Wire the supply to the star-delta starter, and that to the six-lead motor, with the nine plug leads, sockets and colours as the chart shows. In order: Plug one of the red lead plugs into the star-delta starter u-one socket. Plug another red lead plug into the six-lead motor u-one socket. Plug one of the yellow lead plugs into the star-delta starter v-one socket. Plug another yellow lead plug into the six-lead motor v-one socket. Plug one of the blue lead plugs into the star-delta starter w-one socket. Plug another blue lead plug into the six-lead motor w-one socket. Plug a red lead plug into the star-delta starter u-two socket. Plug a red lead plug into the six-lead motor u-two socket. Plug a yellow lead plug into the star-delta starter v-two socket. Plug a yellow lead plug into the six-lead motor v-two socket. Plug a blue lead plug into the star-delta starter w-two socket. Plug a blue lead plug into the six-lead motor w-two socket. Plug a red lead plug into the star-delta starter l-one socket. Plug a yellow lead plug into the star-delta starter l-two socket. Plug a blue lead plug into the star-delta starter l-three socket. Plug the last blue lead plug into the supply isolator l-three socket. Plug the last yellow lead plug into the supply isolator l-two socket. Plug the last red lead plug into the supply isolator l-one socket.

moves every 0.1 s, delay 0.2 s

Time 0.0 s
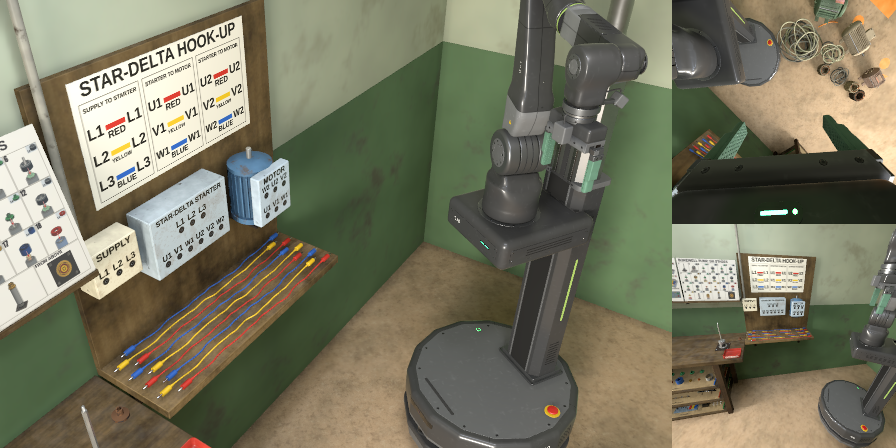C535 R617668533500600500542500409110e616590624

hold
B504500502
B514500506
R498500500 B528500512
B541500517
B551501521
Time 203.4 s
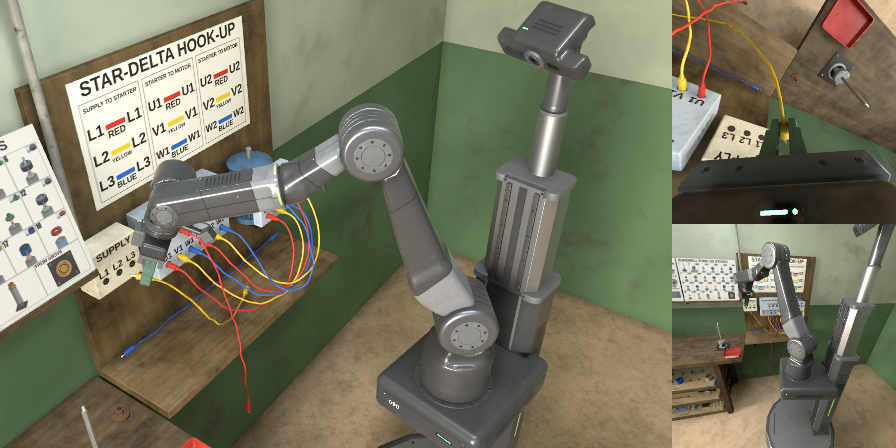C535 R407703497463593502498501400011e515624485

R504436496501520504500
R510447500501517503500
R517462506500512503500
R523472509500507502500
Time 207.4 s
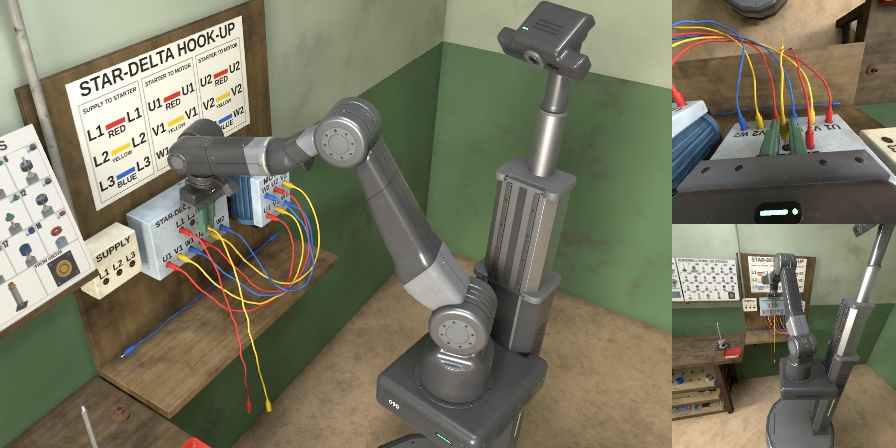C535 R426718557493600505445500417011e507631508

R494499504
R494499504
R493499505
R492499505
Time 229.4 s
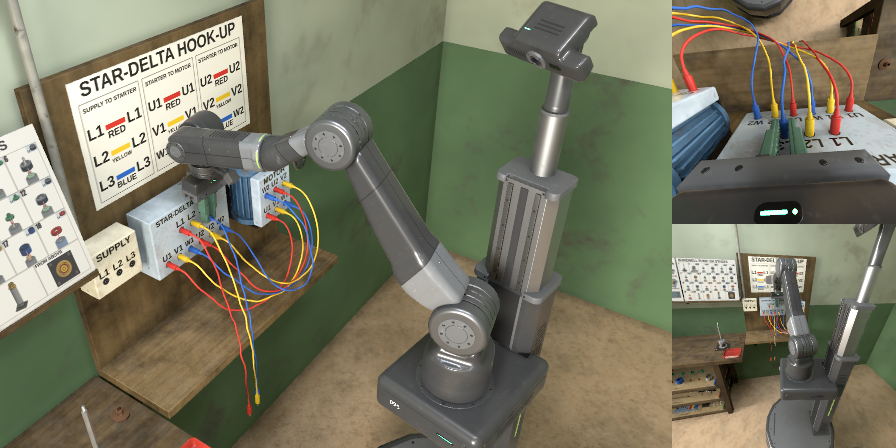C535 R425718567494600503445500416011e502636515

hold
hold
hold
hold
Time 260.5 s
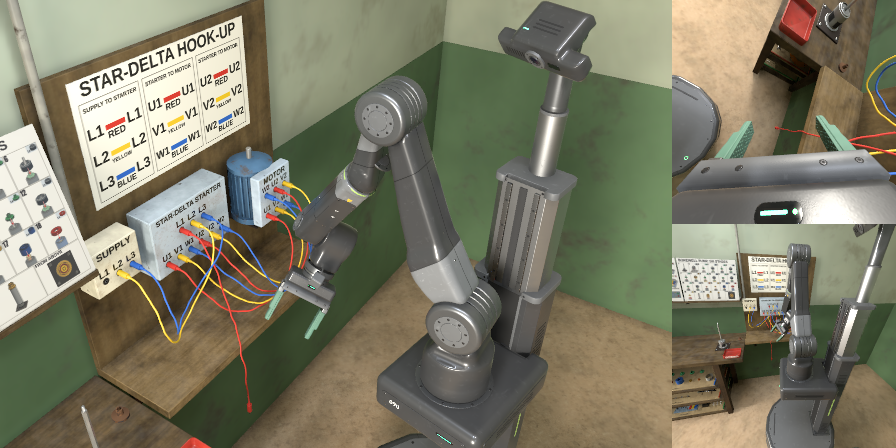C535 R474761519451580465413454518089e523624516

R500550520479517501500
R498550520479517501500
R497550520480517501500
R493551518482516501500
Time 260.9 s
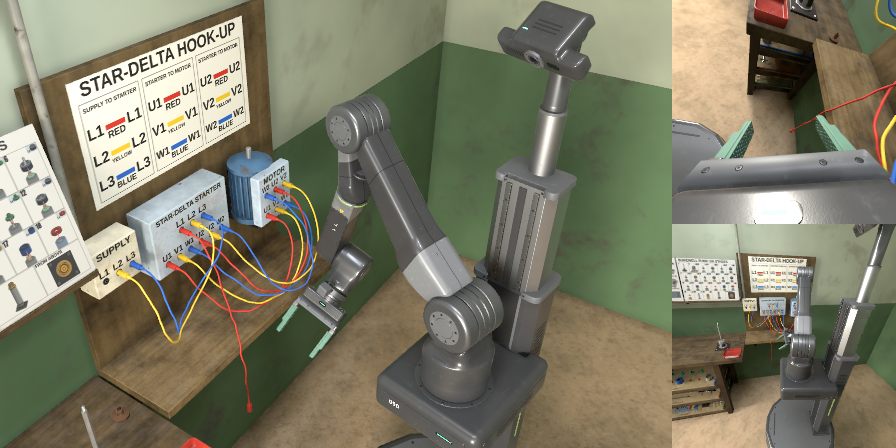C535 R476782528439566456423465553089e511649549

R488552514484515501500
R481552509487512501500
R475553504490509501500
R471554501491508500500
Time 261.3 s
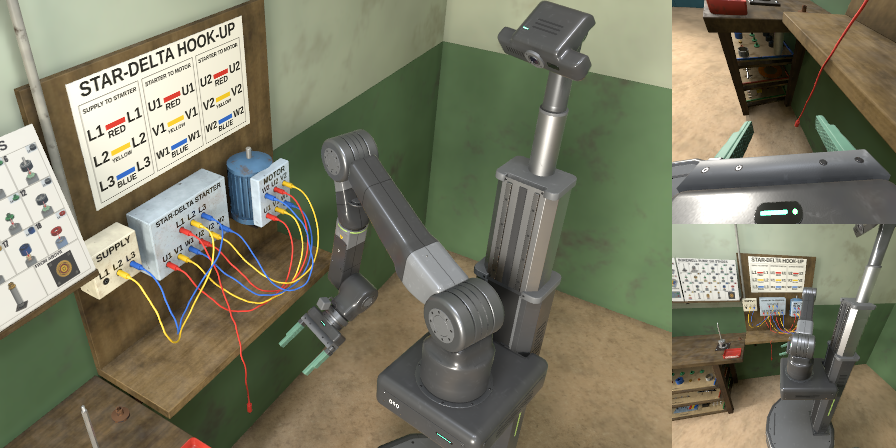C535 R473805536427552455440483578089e508681571

R469553499492507500500
R470547499494506500500
R474540499495505500500
R482528499497504500500
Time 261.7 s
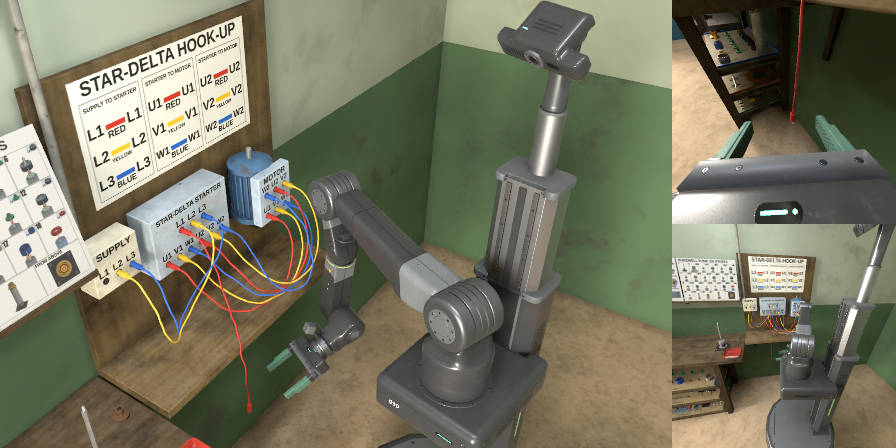C535 R461829537422545457450495586089e500709574

R489517499498502500500
R494507500
R498502499
hold
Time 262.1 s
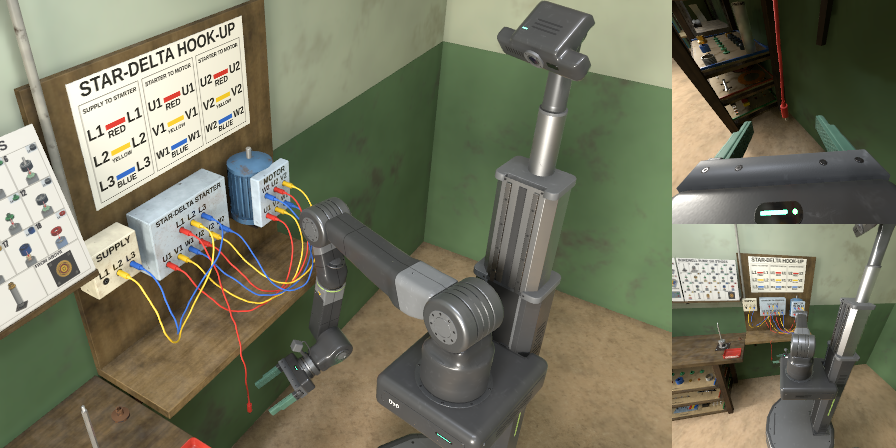C535 R453842537419542459455500589089e495723571

hold
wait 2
R499500499
hold
hold
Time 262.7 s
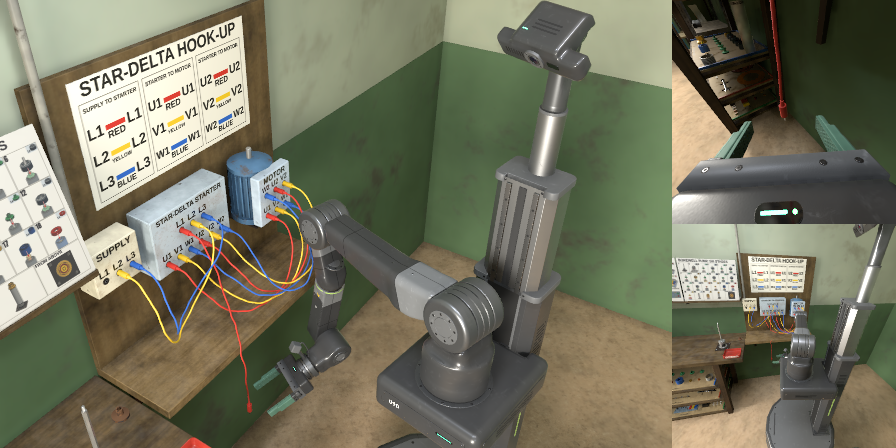C535 R452843537419542459455500589089e495724570

hold
R490502494501501500460
R481504489
R481503489
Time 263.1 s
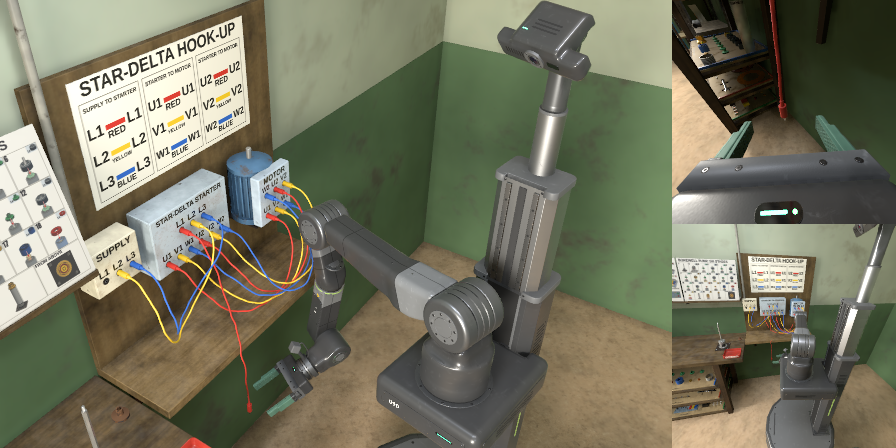C535 R451843537419542459455500589089e495724570

R486500493500501501500
R491499495
R495500496500500500500
R497500498
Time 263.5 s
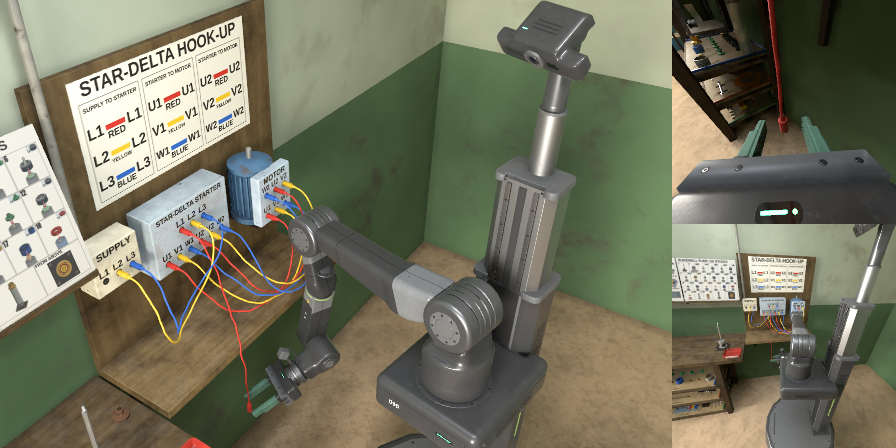C535 R444844533418542460456500590049e489725565

hold
R500499500
R501499500500500500460
R501499500500500500460
R500500499500500500460
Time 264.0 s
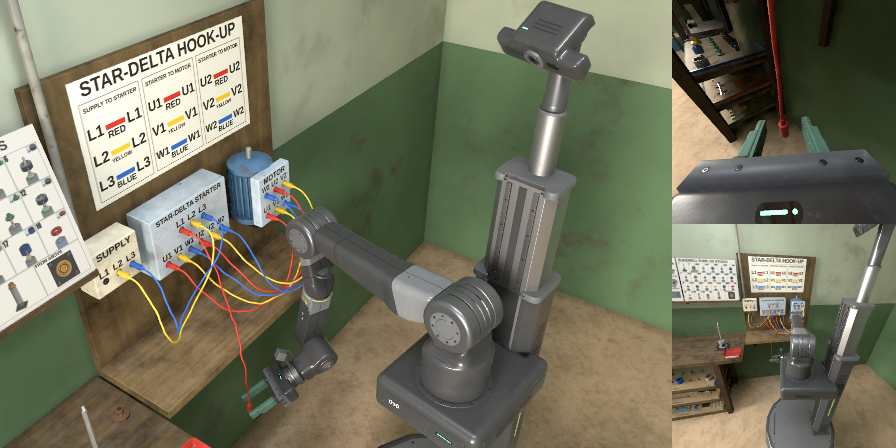C535 R443844532419542460456500590049e488725564

R500500499
R500499499500500500460
R500499500500500500478
hold
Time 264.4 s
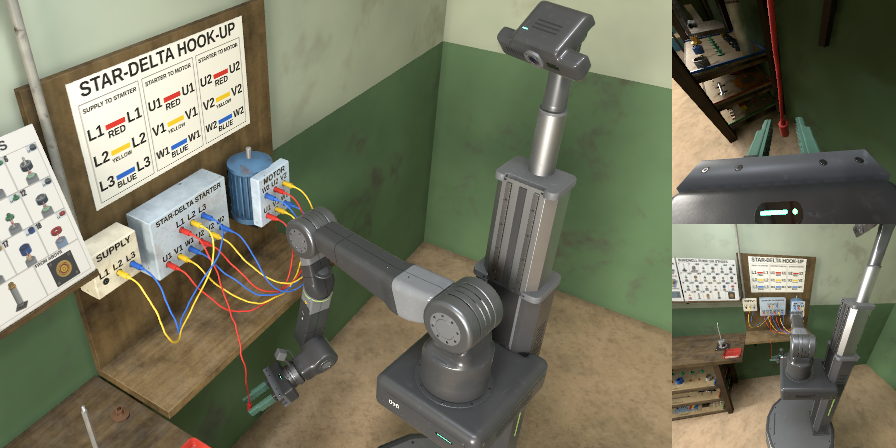C535 R443844532419542460456500590022e488725564

hold
hold
hold
hold
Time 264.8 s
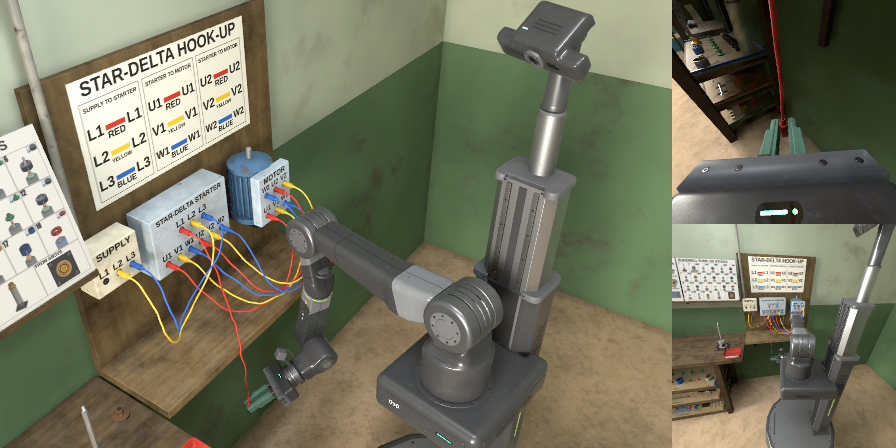C535 R443844532419542460456500590011e488725564

hold
R505494498502499500500
R511486497503498501500
R520476496505497501500
R528467495507495501500
R534457493509493501500
R537451491510492501500
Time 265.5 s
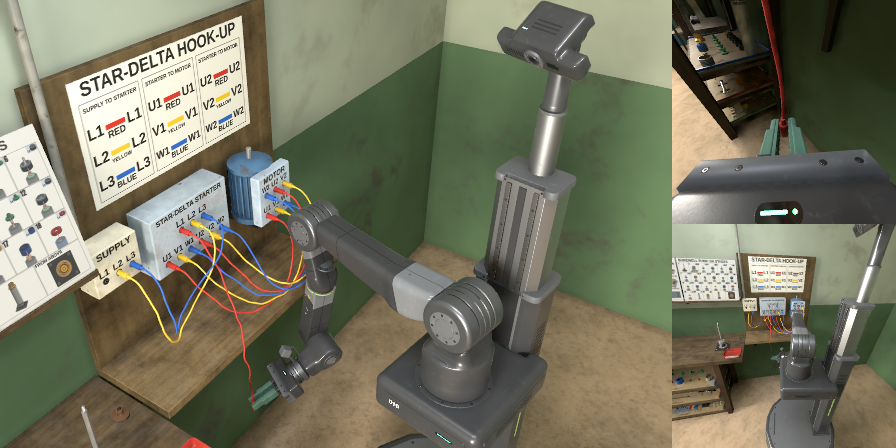C535 R448839531419543460454496588011e490719566

R533449486512490501500
R526450481515488501500
R517451474518486501500
R509451469519485502500
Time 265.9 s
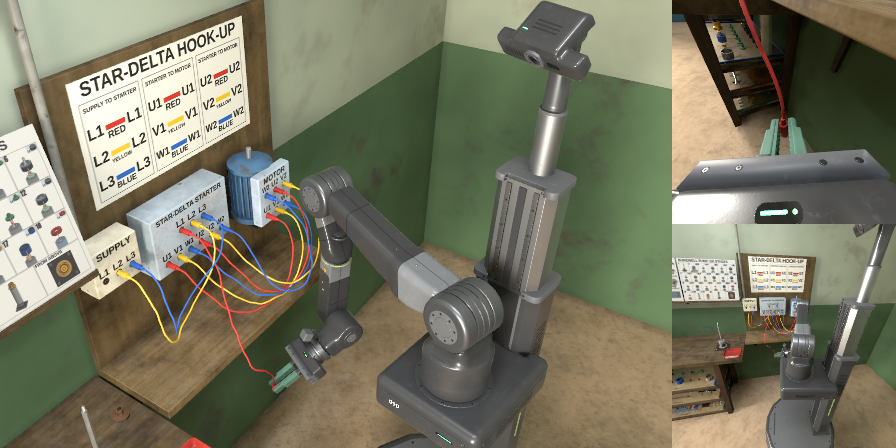C535 R462818528423549458444481581011e497697569

R504451466521484502500
R502451464522483502500
R501451463522483502500
R500451464522483503500
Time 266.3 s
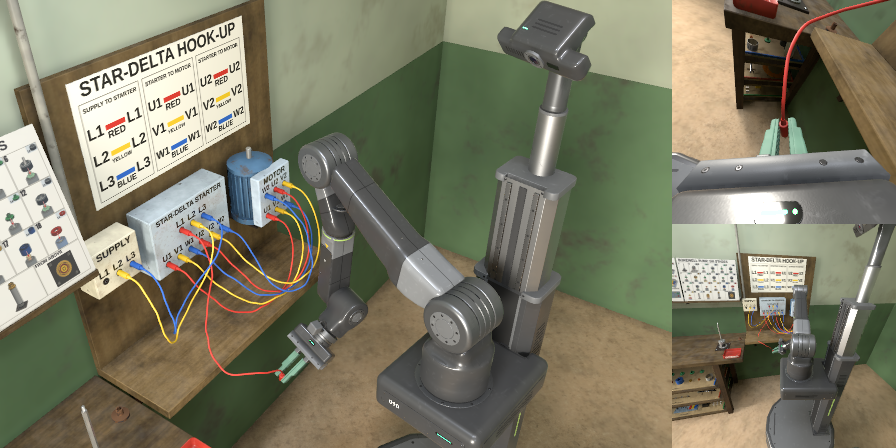C535 R467797515431560458430459558011e497669555

R496451467522483503500
R492452471521484502500
R483452477519486501500
R474453484518487501500
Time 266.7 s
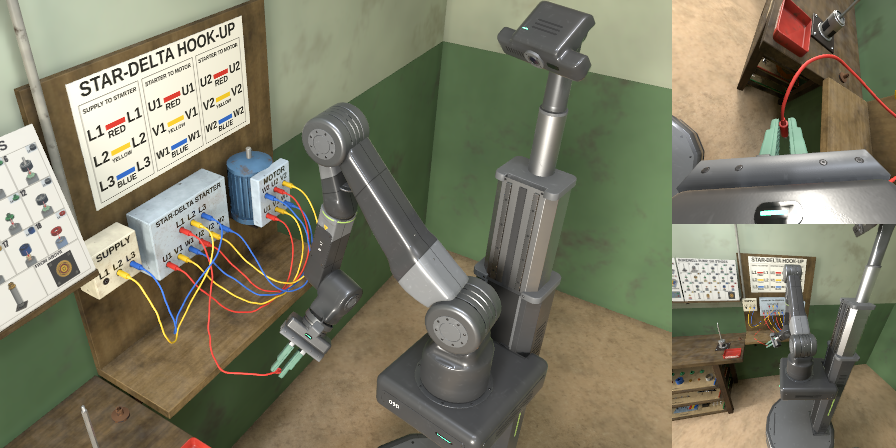C535 R467775500439571464421442521011e503639525

R465453490516488502500
R459453495515489502500
R457453496515490502500
R455452496516490502500
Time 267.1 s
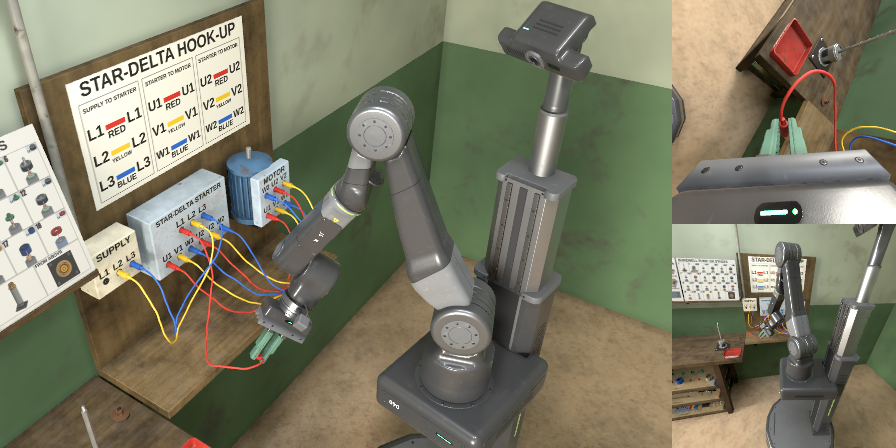C535 R456755493444578472421439488011e522621497

R455452496516490502500
R455452497515489502500
R456455498515489502500
R456459500515490502500
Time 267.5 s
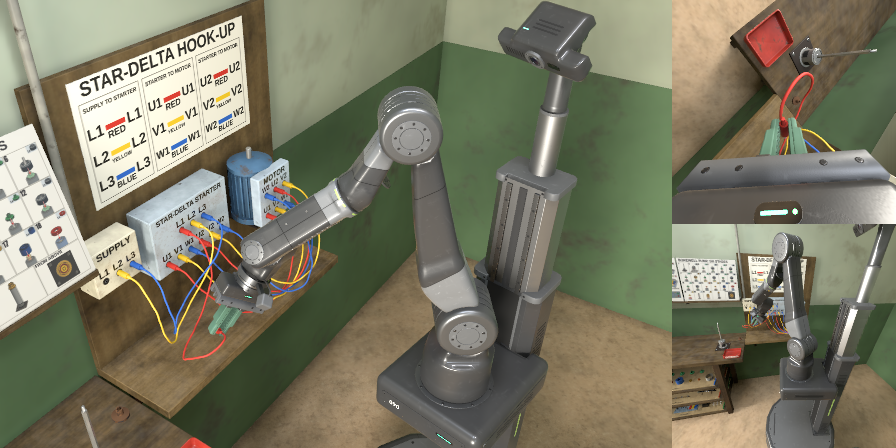C535 R437734491446582482427443462011e531617487

R454470506515490502500
R453482513514490502500
R453497520513491501500
R454507526512492501500
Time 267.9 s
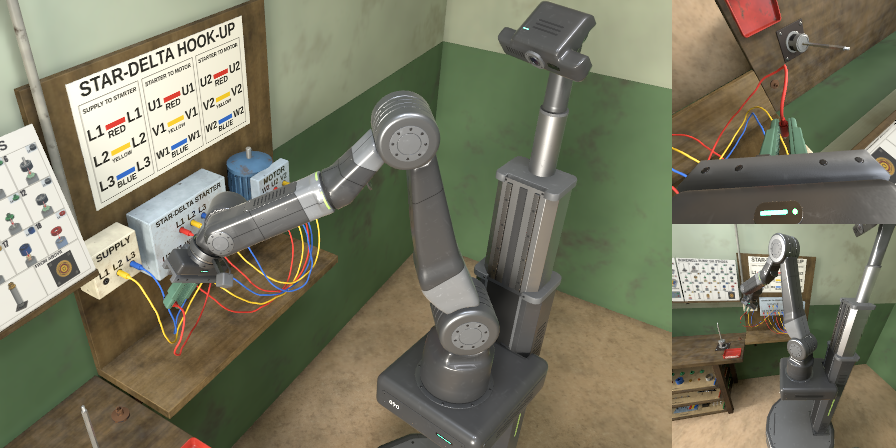C535 R417716491446584492436453439011e527619485

R459513526509493502500
R467513522506495502500
R477510517
R485508511502499501500
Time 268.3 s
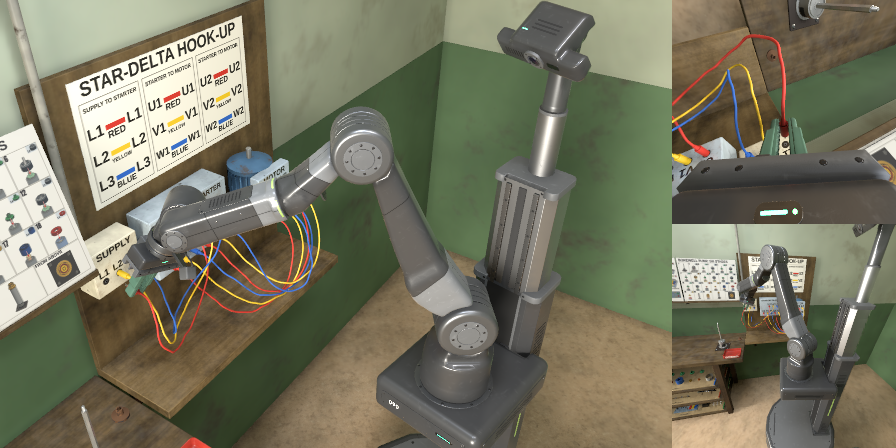C535 R396718501446584499446464424011e510627487

R491505507
R495502504500500500500
R499500502
hold
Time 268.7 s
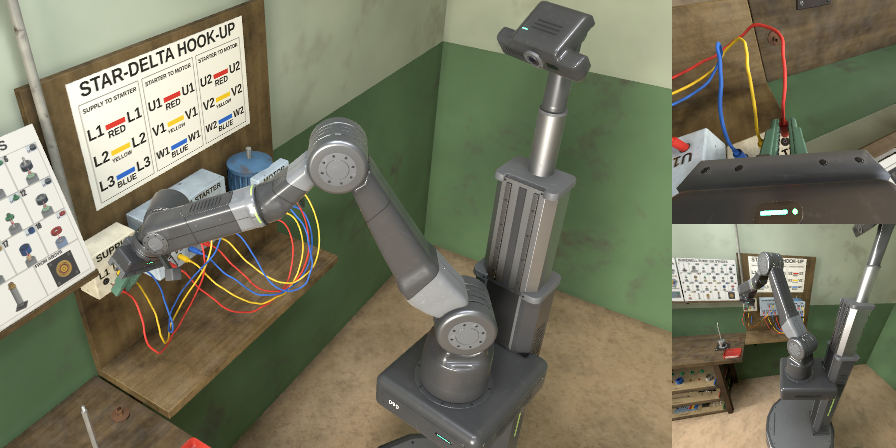C535 R388722506445583501448466422011e502632488

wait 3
R502499500
hold
hold
R500499502
R497499504499499500500
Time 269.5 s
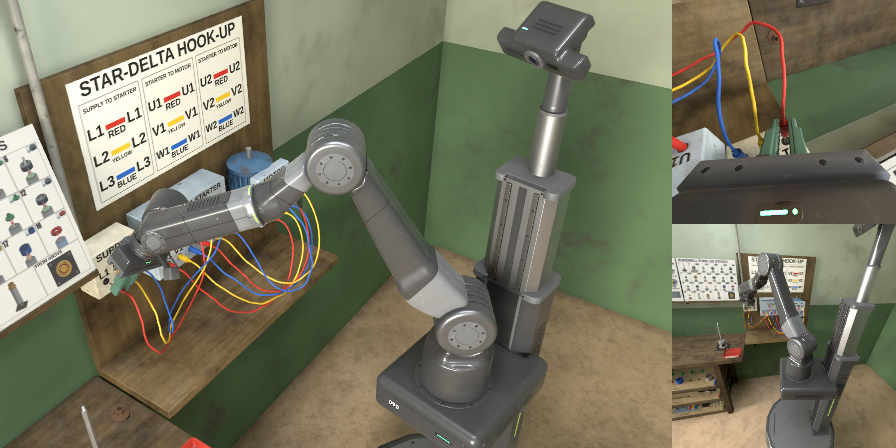C535 R388722507445583500448466422011e501632489

R495499505
R494498505
R494498504
R493499506
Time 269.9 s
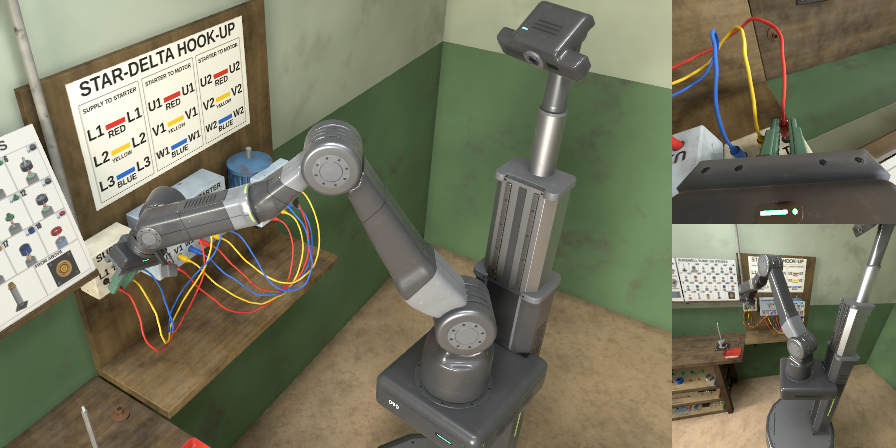C535 R386723509445584499448465422011e500633490

R493499506
R493499506500501500500
R492499507
R493499506
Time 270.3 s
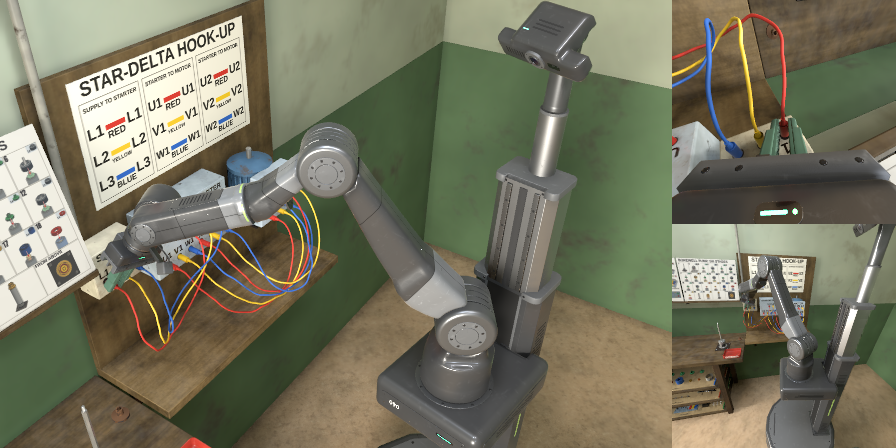C535 R383722510446584499448465422011e498635491

R493499506
hold
hold
R497499503
R500499501501501502514
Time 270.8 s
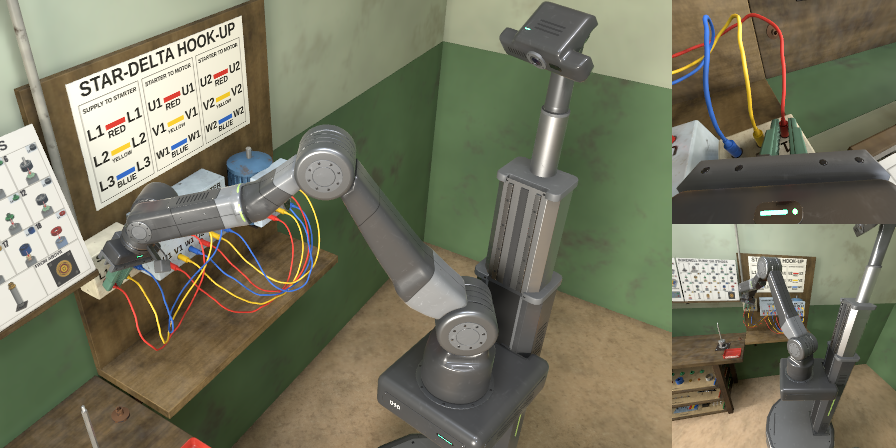C535 R383722510447585498448466422011e496636491

R501498501501501502508
hold
hold
hold
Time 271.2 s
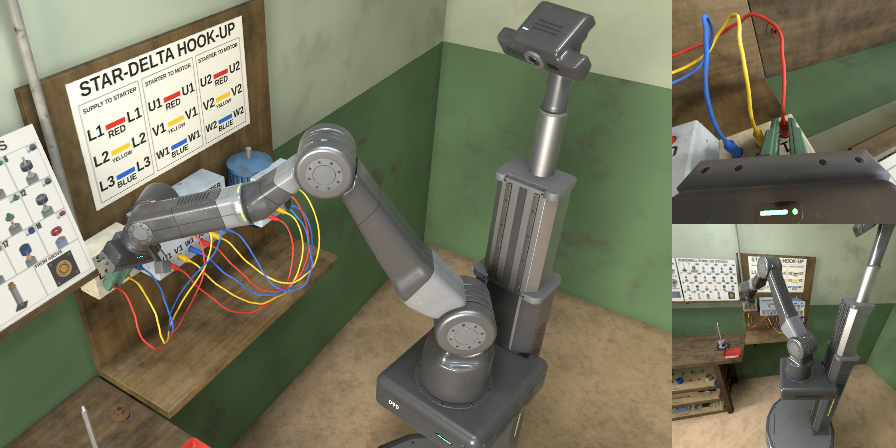C535 R383722510446584499448465422011e497635491

hold
hold
R504495499
R508490499
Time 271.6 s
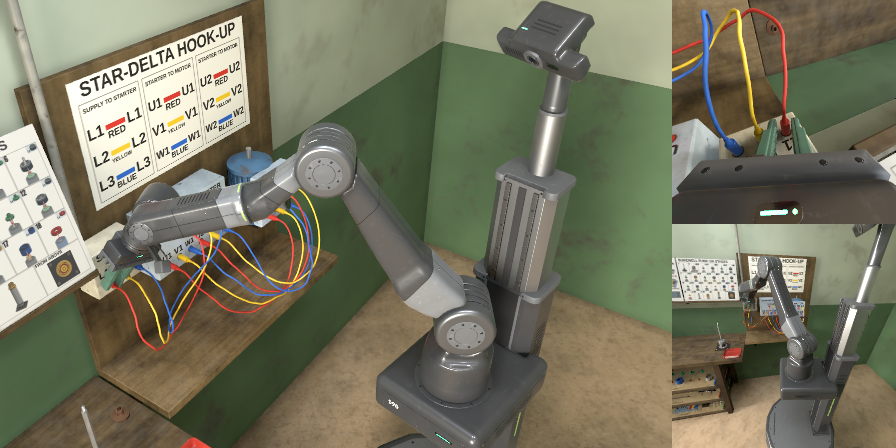C535 R382722511445584499448465422019e497635491

R516484497
R525481494
R536479488
R544480484500500500540
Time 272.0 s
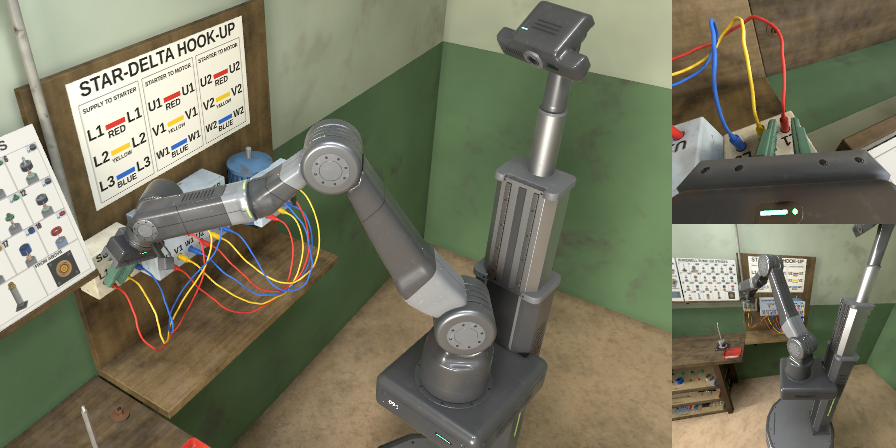C535 R386719510445584500448465422019e501632490

R549479487500500499540
R551477493500500499540
R551472503500500500540
R550467512500500500540
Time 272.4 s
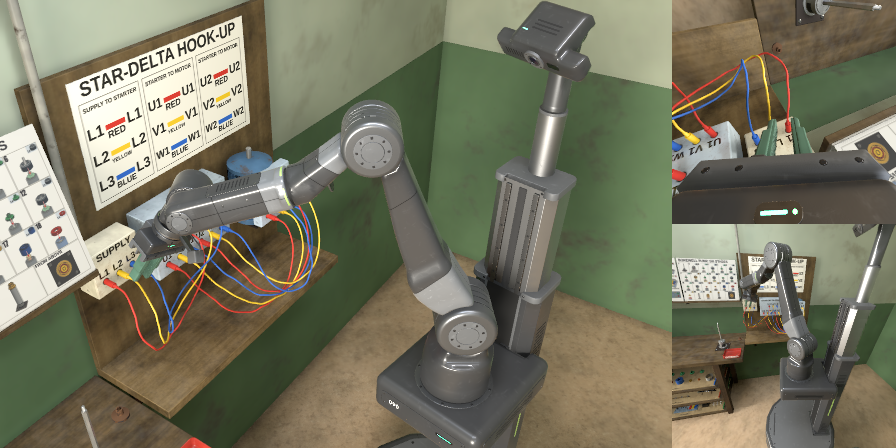C535 R404710504445584500448466422019e519622488

R549464518500500499536
R548463520
R548462520
R548463520
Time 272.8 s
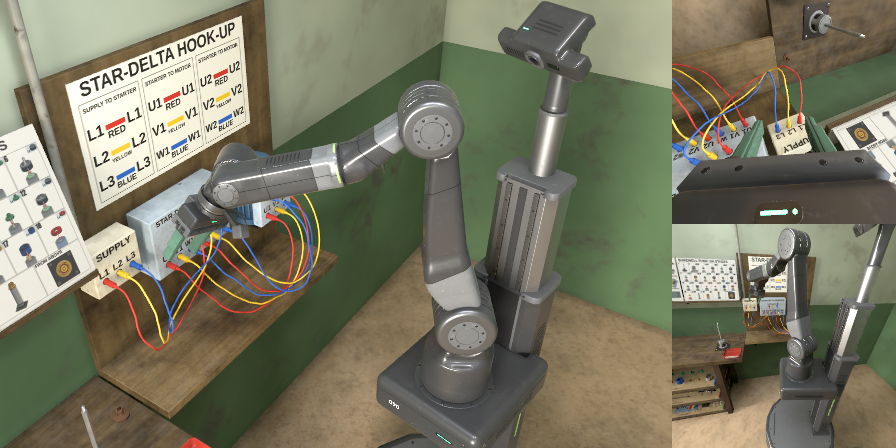C535 R425696509445584500448466422059e542614488

R543466518
R536471515
R526480511
R516487507500500500500
